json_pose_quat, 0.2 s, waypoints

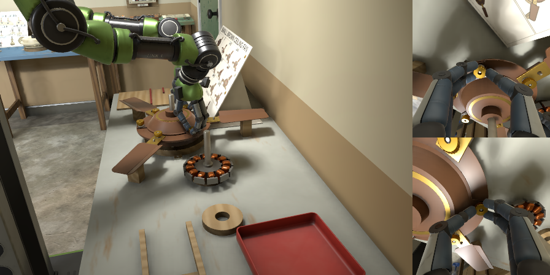R 473 -63 84, 5 -4 -100, 63 -78 7, 10, tips 0 -17 143, 12 12 146, -12 10 145. L 489 108 87, -4 4 -100, 58 -81 -6, 13, tips 0 16 143, 12 -14 146, -12 -16 146. Base. Camera 312 -995 526, 19 87 -45, 97 -23 -4
{"right": {"position": [0.473, -0.063, 0.084], "rotation": [0.029, 0.942, 0.333, 0.018], "gripper": 0.010, "thumb": [0.000, -0.017, 0.143], "index": [0.012, 0.012, 0.146], "middle": [-0.012, 0.010, 0.145]}, "left": {"position": [0.489, 0.108, 0.087], "rotation": [0.027, -0.952, -0.305, 0.015], "gripper": 0.013, "thumb": [0.000, 0.016, 0.143], "index": [0.012, -0.014, 0.146], "middle": [-0.012, -0.016, 0.146]}, "base": [0.000, 0.000, 0.000]}

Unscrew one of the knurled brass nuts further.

{"right": {"position": [0.472, -0.064, 0.085], "rotation": [0.018, 0.778, 0.627, 0.018], "gripper": 0.000, "thumb": [0.000, 0.006, 0.131], "index": [0.012, -0.008, 0.136], "middle": [-0.012, -0.009, 0.135]}, "left": {"position": [0.489, 0.107, 0.087], "rotation": [0.027, -0.955, -0.295, 0.010], "gripper": 0.015, "thumb": [0.000, 0.017, 0.142], "index": [0.012, -0.014, 0.145], "middle": [-0.012, -0.015, 0.146]}}
